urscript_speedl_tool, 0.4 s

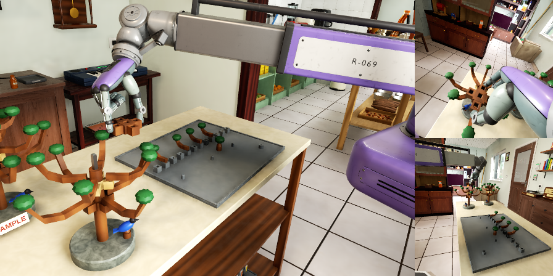R -160 250 601, 28 93 -24, -66 0 -75, 34, tips 15 9 122, 15 83 123, 7 33 70, -8 28 64, -17 31 57. Base. Camera 531, 2 42 91, 100 -5 0

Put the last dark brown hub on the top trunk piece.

speedl(in_tool([-0.007, 0.144, 0.018, 0.10, 0.01, -0.17]), a=5)
rq_move(203)
set_thumb([0.000, 0.000, 0.000])
set_index([0.000, 0.000, 0.000])
set_middle([0.000, 0.000, 0.000])
set_ring([0.000, 0.000, 0.000])
set_little([0.000, 0.000, 0.000])
set_base([0.000, 0.000, 0.000])
